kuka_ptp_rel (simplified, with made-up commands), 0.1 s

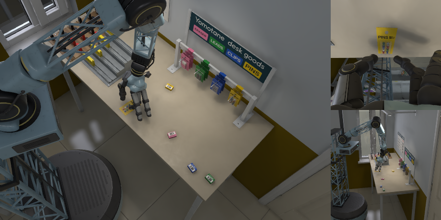R joints 4 58 24 119 -41 38 124, 462 109 900, -37 -16 -91, 32 -95 3, 43, tips 0 -34 175, 30 123 158, 0 32 178, -30 125 156. Torso joints 706. Base. Camera 303 -620 2087, 23 45 -86, 92 -39 4

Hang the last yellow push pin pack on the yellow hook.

PTP_REL {A1 -0.45, A2 0.40, A3 -0.39, A4 -0.26, A5 -0.18, A6 -0.15, A7 0.32}
GRIP(42.9)
